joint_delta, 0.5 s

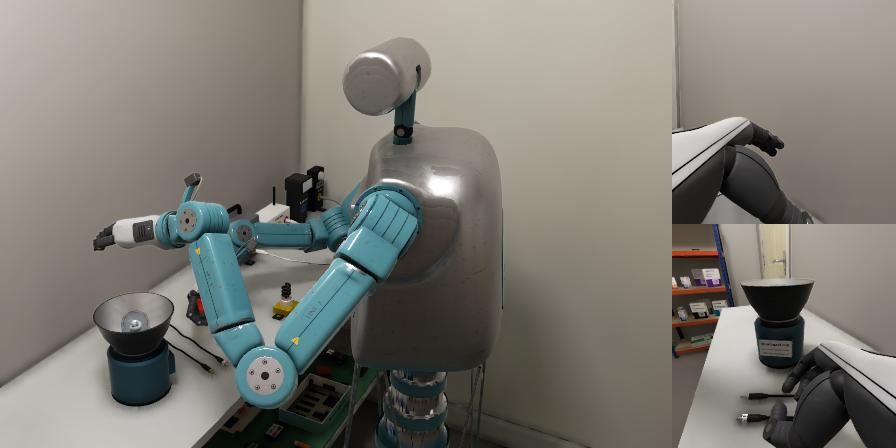R joints 40 9 -46 87 61 -60 16, 440 97 64, -43 52 -74, 77 63 0, 7, tips 18 31 106, 18 63 108, 6 43 74. L joints 38 41 -11 129 37 -77 92, 547 212 313, 45 -70 -55, -84 -54 -1, 96, tips 15 12 123, 21 -106 124, 4 -106 125. Torso joints 287. Base. Camera -64 1269 878, 19 -89 -41, -97 -22 4

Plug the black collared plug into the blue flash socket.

R486475488433508543439501t500500500i500500500m500500500 L499500501500501501499500 B500500500
